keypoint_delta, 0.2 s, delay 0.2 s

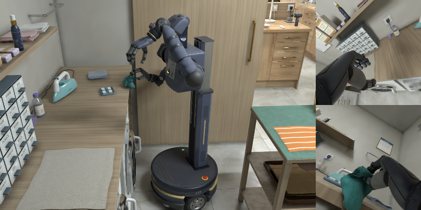R -199 807 2041, -94 21 -27, -20 -98 -6, 6, tips 17 39 123, 20 61 126, 6 58 127, -12 50 120, -28 52 109. L -114 492 1462, -17 98 -6, 92 18 34, 46, tips 15 -16 124, 21 -77 125, 4 -78 125, -12 -78 122, -27 -80 109. Base. Camera 1774, 0 45 89, 100 1 0

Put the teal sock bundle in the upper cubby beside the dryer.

R500500500499494500501505500t503537479i500474489m500485492r501497499l500500500 L501500500495499499503500502t500500500l500500500 B500500400
